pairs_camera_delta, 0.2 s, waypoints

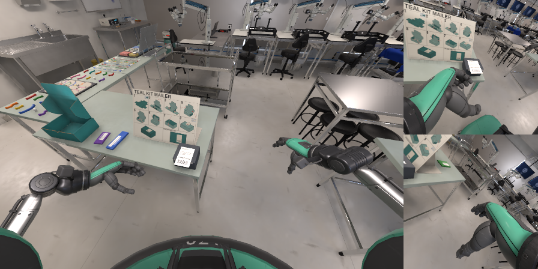R 330 94 548, -2 58 81, -14 -81 57, 96, tips 16 -12 123, 21 106 124, 4 106 125, -13 107 122, -28 104 103. L -235 168 485, 74 57 34, -16 65 -74, 57, tips 15 -10 124, 20 -83 125, 4 -83 125, -12 -83 122, -28 -85 109. Base. Head 0 45. Camera 1435, 0 -69 -72

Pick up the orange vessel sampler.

R: position x=+1 y=+0 z=+1 rotation rx=-0.1 ry=-0.1 rz=+0.1 thumb thumb_x=+1 thumb_y=+0 thumb_z=+0 index index_x=+0 index_y=+0 index_z=+0 middle middle_x=+0 middle_y=+0 middle_z=+0 ring ring_x=+0 ring_y=+0 ring_z=+0 little little_x=+0 little_y=+2 little_z=+0 | L: position x=+1 y=-1 z=+1 rotation rx=-0.1 ry=-0.1 rz=+0.1 grip=-1 thumb thumb_x=+0 thumb_y=+0 thumb_z=+0 index index_x=+0 index_y=+0 index_z=+0 ring ring_x=+0 ring_y=+0 ring_z=+0 little little_x=-1 little_y=+1 little_z=+1 | base forward=+14 left=-50 turn_left=+5.0
